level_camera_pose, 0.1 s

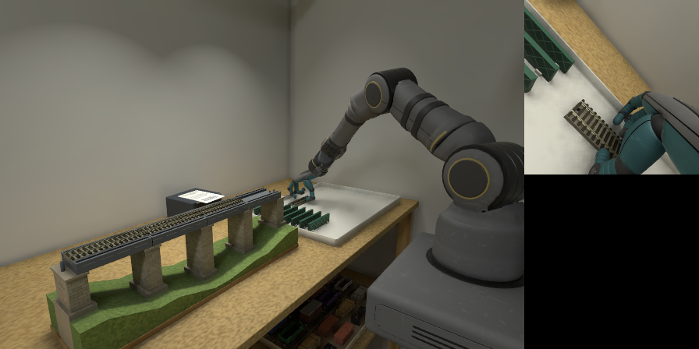R 129 329 1031, 0 100 0, -76 0 64, 24, tips 13 14 90, 13 64 92, 5 36 62. Base. Camera 1181, 0 23 97, 100 1 0
R532582508500600500424500564024t500500500i500500500m500500500 B500500500

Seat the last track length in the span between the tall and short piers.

R532584508500600500424500564024
